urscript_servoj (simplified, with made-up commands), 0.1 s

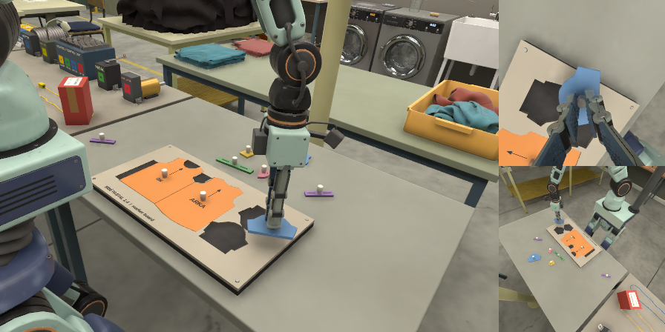R joints 30 38 -10 118 5 26 3, 342 -270 76, -6 -3 -100, -71 -71 7, 12. Torso joints 387. Base. Camera -113 -548 498, 68 51 -52, 63 -77 7
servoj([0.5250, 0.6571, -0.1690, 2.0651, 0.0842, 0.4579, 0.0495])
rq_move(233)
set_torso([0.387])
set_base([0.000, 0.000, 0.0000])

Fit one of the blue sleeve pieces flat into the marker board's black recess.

servoj([0.4396, 0.6447, -0.2204, 2.1221, 0.1376, 0.4462, 0.2058])
rq_move(255)
set_base([0.000, 0.000, 0.0001])
